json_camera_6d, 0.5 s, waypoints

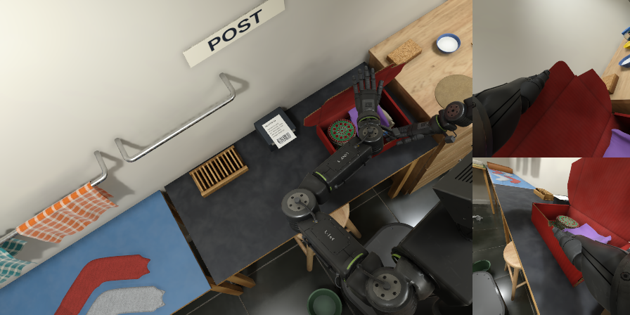R 606 -32 1470, 0 70 72, -92 -28 28, 25, tips 47 87 62, 22 121 81, 4 128 85, -15 121 82, -33 102 73. L 414 -193 1338, 14 -29 95, 5 96 28, 26, tips 46 -87 62, 22 -122 80, 4 -129 85, -15 -122 82, -34 -103 72. Base. Camera 1502, -19 -34 -92
{"right": {"position": [0.606, -0.032, 1.470], "rotation": [-0.396, 0.658, -0.640, -0.918, -0.281, 0.280], "gripper": 0.025, "thumb": [0.047, 0.087, 0.062], "index": [0.022, 0.121, 0.081], "middle": [0.004, 0.128, 0.085], "ring": [-0.015, 0.121, 0.082], "little": [-0.033, 0.102, 0.073]}, "left": {"position": [0.414, -0.193, 1.338], "rotation": [0.989, -0.011, -0.145, 0.052, 0.958, 0.281], "gripper": 0.026, "thumb": [0.046, -0.087, 0.062], "index": [0.022, -0.122, 0.080], "middle": [0.004, -0.129, 0.085], "ring": [-0.015, -0.122, 0.082], "little": [-0.034, -0.103, 0.072]}, "base": [0.000, 0.000, 0.000]}

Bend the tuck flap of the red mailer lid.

{"right": {"position": [0.607, -0.031, 1.472], "rotation": [-0.404, 0.648, -0.646, -0.915, -0.286, 0.285], "gripper": 0.024, "thumb": [0.047, 0.087, 0.062], "index": [0.022, 0.120, 0.082], "middle": [0.004, 0.128, 0.085], "ring": [-0.015, 0.121, 0.082], "little": [-0.034, 0.105, 0.067]}, "left": {"position": [0.419, -0.183, 1.347], "rotation": [0.990, -0.013, -0.142, 0.050, 0.965, 0.258], "gripper": 0.011, "thumb": [0.046, -0.087, 0.062], "index": [0.023, -0.114, 0.087], "middle": [0.004, -0.129, 0.085], "ring": [-0.015, -0.122, 0.082], "little": [-0.034, -0.103, 0.071]}, "base": [0.000, 0.000, 0.000]}
